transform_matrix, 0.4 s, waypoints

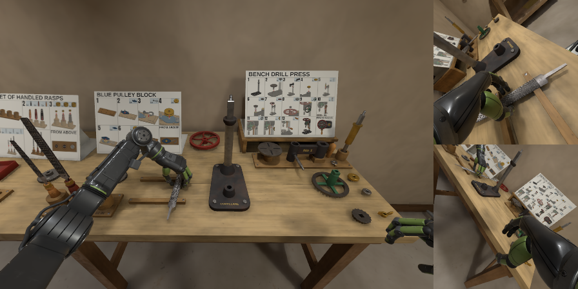R 270 -420 116, 22 12 -97, 84 48 25, 48, tips 15 16 124, 24 78 125, 6 79 125, -10 41 65, -21 39 60. L 563 140 23, 0 0 -100, 2 100 0, 33, tips 15 -23 124, 24 -71 126, 6 -71 125, -10 -40 66, -21 -39 59. Base. Camera 109 -2 515, 82 -1 -57, -2 -100 0
right matrix: -0.498 0.840 0.216 0.270 0.867 0.482 0.125 -0.420 0.001 0.250 -0.968 0.116; gripper: 0.048; thumb: 0.015 0.016 0.124; index: 0.024 0.078 0.125; middle: 0.006 0.079 0.125; ring: -0.010 0.041 0.065; little: -0.021 0.039 0.060
left matrix: -1.000 0.024 -0.004 0.563 0.024 1.000 -0.002 0.140 0.004 -0.002 -1.000 0.023; gripper: 0.033; thumb: 0.015 -0.023 0.124; index: 0.024 -0.071 0.126; middle: 0.006 -0.071 0.125; ring: -0.010 -0.040 0.066; little: -0.021 -0.039 0.059
base: 0.000 0.000 0.000

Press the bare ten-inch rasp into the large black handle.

right matrix: -0.500 0.838 0.221 0.271 0.866 0.485 0.118 -0.420 -0.008 0.250 -0.968 0.116; little: -0.021 0.039 0.059
left matrix: -1.000 0.024 -0.004 0.571 0.024 1.000 -0.001 0.140 0.004 -0.001 -1.000 0.023; gripper: 0.026; thumb: 0.015 -0.028 0.124; index: 0.024 -0.065 0.126; middle: 0.006 -0.066 0.125; ring: -0.010 -0.039 0.065; little: -0.021 -0.040 0.059
